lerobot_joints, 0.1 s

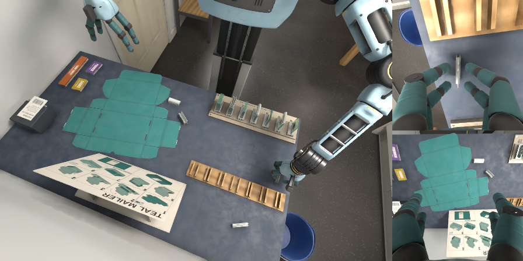R joints 92 93 -79 132 99 -100 -50, 333 -340 410, 0 0 -100, 0 100 0, 112, tips 19 -66 131, 19 66 131, -19 66 131, -19 -66 131. L joints 61 52 -107 72 -97 47 -72, 443 366 41, 0 0 -100, -13 -99 0, 23, tips 19 20 131, 19 -19 131, -19 -19 131, -19 20 131. Torso joints 882. Base. Camera 736 78 830, -41 -14 -90, -35 94 2
{"right_j1.pos": 91.7, "right_j2.pos": 92.9, "right_j3.pos": -78.7, "right_j4.pos": 132.3, "right_j5.pos": 98.8, "right_j6.pos": -99.7, "right_j7.pos": -49.9, "right_grip.pos": 100, "right_thumb_x.pos": 18.6, "right_thumb_y.pos": -65.9, "right_thumb_z.pos": 131.1, "right_index_x.pos": 18.6, "right_index_y.pos": 65.8, "right_index_z.pos": 131.2, "right_middle_x.pos": -18.6, "right_middle_y.pos": 65.7, "right_middle_z.pos": 131.2, "right_ring_x.pos": -18.6, "right_ring_y.pos": -65.7, "right_ring_z.pos": 131.2, "left_j1.pos": 60.9, "left_j2.pos": 52.4, "left_j3.pos": -106.7, "left_j4.pos": 72.4, "left_j5.pos": -97.3, "left_j6.pos": 47.2, "left_j7.pos": -72.1, "left_grip.pos": 21, "left_thumb_x.pos": 18.6, "left_thumb_y.pos": 19.9, "left_thumb_z.pos": 130.6, "left_index_x.pos": 18.6, "left_index_y.pos": -19.4, "left_index_z.pos": 131.0, "left_middle_x.pos": -18.6, "left_middle_y.pos": -19.1, "left_middle_z.pos": 131.0, "left_ring_x.pos": -18.6, "left_ring_y.pos": 19.7, "left_ring_z.pos": 130.7, "t1.pos": 881.6, "forward.pos": 0.0, "left.pos": 0.0, "turn_left.pos": 0.0}

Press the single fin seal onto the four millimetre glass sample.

{"right_j1.pos": 91.7, "right_j2.pos": 92.9, "right_j3.pos": -78.7, "right_j4.pos": 132.3, "right_j5.pos": 98.8, "right_j6.pos": -99.6, "right_j7.pos": -49.9, "right_grip.pos": 100, "right_thumb_x.pos": 18.6, "right_thumb_y.pos": -65.8, "right_thumb_z.pos": 131.2, "right_index_x.pos": 18.6, "right_index_y.pos": 65.7, "right_index_z.pos": 131.2, "right_middle_x.pos": -18.6, "right_middle_y.pos": 65.7, "right_middle_z.pos": 131.2, "right_ring_x.pos": -18.6, "right_ring_y.pos": -65.7, "right_ring_z.pos": 131.2, "left_j1.pos": 58.3, "left_j2.pos": 49.6, "left_j3.pos": -106.5, "left_j4.pos": 68.0, "left_j5.pos": -96.6, "left_j6.pos": 44.9, "left_j7.pos": -73.3, "left_grip.pos": 21, "left_thumb_x.pos": 18.6, "left_thumb_y.pos": 19.9, "left_thumb_z.pos": 131.0, "left_index_x.pos": 18.6, "left_index_y.pos": -20.4, "left_index_z.pos": 131.0, "left_middle_x.pos": -18.6, "left_middle_y.pos": -20.1, "left_middle_z.pos": 131.0, "left_ring_x.pos": -18.6, "left_ring_y.pos": 20.4, "left_ring_z.pos": 130.9, "t1.pos": 881.7, "forward.pos": 0.0, "left.pos": 0.0, "turn_left.pos": 0.0}
